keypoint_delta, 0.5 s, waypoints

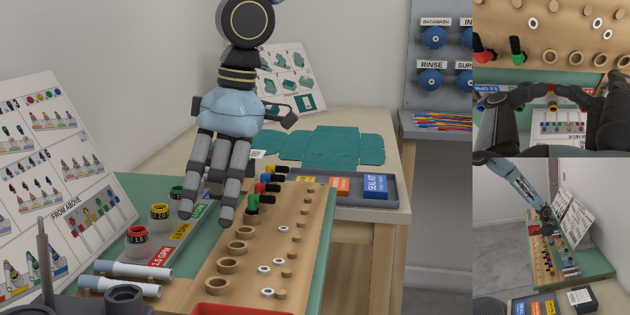R -24 304 845, -13 99 -3, -19 -5 -98, 10, tips 0 -18 158, 30 109 169, 0 15 160, -30 108 169. Camera 375, 0 28 96, 100 0 0

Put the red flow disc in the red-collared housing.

R431508436445487492449486511t500504498i500494503m500494497r500491505
